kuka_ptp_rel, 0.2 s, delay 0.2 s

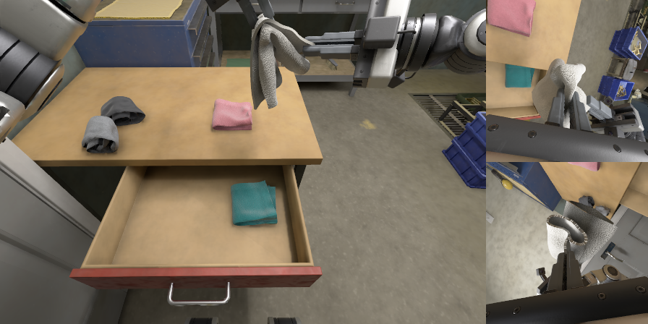R joints 71 64 -64 111 127 -29 -89, 496 -114 1087, 44 88 -19, -67 18 -72, 3. L joints 89 10 -52 73 84 -95 -115, 515 -40 1106, 15 -49 -86, 2 -87 50, 10. Torso joints 359. Base. Head 0 49. Camera 118 0 1229, 66 0 -75, 0 -100 0

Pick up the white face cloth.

R: GRIP(0.0)
L: GRIP(43.9)
